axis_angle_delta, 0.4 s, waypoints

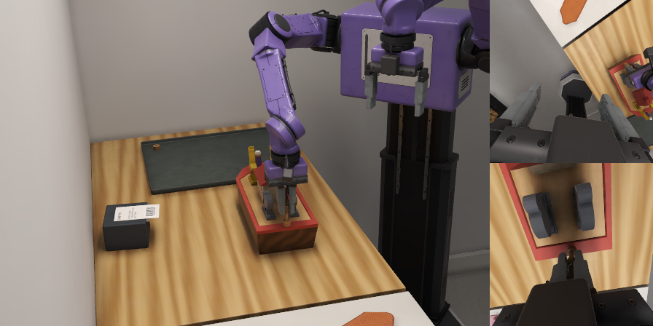R 594 -84 947, -2 -2 -100, -68 73 0, 13. L 585 176 1246, 0 0 -100, 0 -100 0, 94. Base. Camera 1896 671 1739, -76 -51 -41, -54 84 -4

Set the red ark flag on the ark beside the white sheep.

right position: 0.0 0.0 -0.1; rotation: 0.24 0.94 -0.26 0.1; gripper: 2.5
left position: 0.0 0.0 0.0
base: 0.0 0.0 0.0
